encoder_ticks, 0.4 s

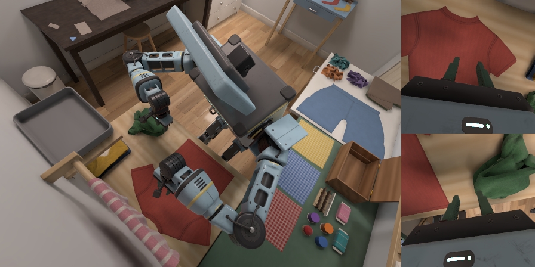R joints 105 40 -75 133 -94 102 -104, 364 -145 893, -1 0 -100, 27 -96 0, 40. L joints 119 34 -91 114 -106 91 -84, 503 132 892, 24 7 -97, 29 -96 0, 40. Torso joints 373. Base. Camera 554 288 1709, -36 -32 -87, -82 55 14
3243,2506,1198,3565,978,3206,862,40,3403,2439,1014,3344,847,3079,1096,40,373,0,0,2048

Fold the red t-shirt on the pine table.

3240,2511,1197,3556,975,3203,848,40,3401,2433,1013,3330,847,3077,1089,40,373,-56,22,2048
